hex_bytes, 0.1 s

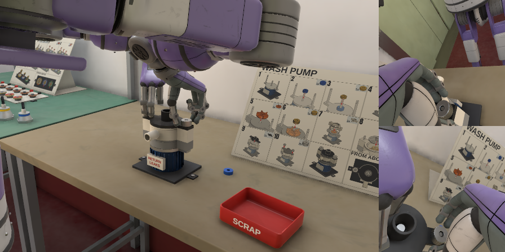R -2 262 788, 0 100 0, 83 0 56, 37, tips 15 21 124, 23 73 125, 6 73 125, -10 40 66. L -102 263 860, -1 100 0, -7 0 100, 37, tips 15 -21 124, 24 -73 125, 7 -73 125, -10 -40 66. Base. Camera 416, 1 33 94, 100 -3 0

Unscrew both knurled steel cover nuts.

8067FE7F6800800800B2C80081B8008007E68008007DF8008008008008028057F7800800800B1D7FF7E680080081B8007FF8207FE800800800800800800
